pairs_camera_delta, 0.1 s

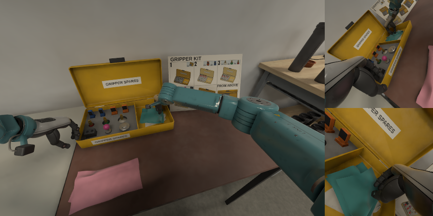R -19 15 691, -1 71 70, -25 -68 69, 11, tips 15 34 124, 22 60 125, 4 60 125. L -328 118 445, 1 75 66, -25 64 -73, 20, tips 15 -29 124, 21 -65 126, 4 -64 125. Base. Head -14 41. Camera 494, 0 -75 -66

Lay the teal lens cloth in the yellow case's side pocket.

R: position x=+0 y=-6 z=-5 rotation rx=-0.1 ry=+0.0 rz=+0.0 grip=+1 thumb thumb_x=+0 thumb_y=+0 thumb_z=+0 index index_x=+0 index_y=+1 index_z=+0 middle middle_x=+0 middle_y=+0 middle_z=+0 | L: position x=+0 y=+0 z=+0 grip=+1 thumb thumb_x=+0 thumb_y=+1 thumb_z=+0 index index_x=+0 index_y=+0 index_z=+0 middle middle_x=+0 middle_y=+0 middle_z=+1 | base forward=+0 left=+0 turn_left=+0.0 | head pan=-0.1 tilt=+0.0
